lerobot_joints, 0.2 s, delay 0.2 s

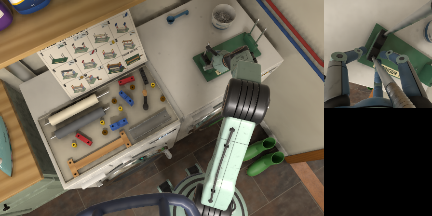R joints 46 35 98 50 32 6, 462 -377 87, 45 0 -89, -3 -100 -2, 28, tips 0 -38 146, 12 7 146, -12 7 147. Torso joints 286. Base. Camera 121 98 1125, 25 -14 -96, -50 -86 0
{"j1.pos": 46.0, "j2.pos": 35.0, "j3.pos": 98.2, "j4.pos": 49.7, "j5.pos": 31.7, "j6.pos": 6.2, "grip.pos": 19, "thumb_x.pos": 0.0, "thumb_y.pos": -37.8, "thumb_z.pos": 146.4, "index_x.pos": 11.9, "index_y.pos": 6.7, "index_z.pos": 146.4, "middle_x.pos": -11.8, "middle_y.pos": 7.2, "middle_z.pos": 147.0, "t1.pos": 286.4, "forward.pos": 0.0, "left.pos": 0.0, "turn_left.pos": 0.0}

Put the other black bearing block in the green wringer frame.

{"j1.pos": 46.9, "j2.pos": 27.0, "j3.pos": 94.9, "j4.pos": 39.0, "j5.pos": 40.3, "j6.pos": 18.8, "grip.pos": 19, "thumb_x.pos": 0.0, "thumb_y.pos": -38.6, "thumb_z.pos": 146.4, "index_x.pos": 12.0, "index_y.pos": 7.3, "index_z.pos": 146.9, "middle_x.pos": -12.4, "middle_y.pos": 7.2, "middle_z.pos": 147.1, "t1.pos": 286.5, "forward.pos": 0.0, "left.pos": 0.1, "turn_left.pos": 0.0}
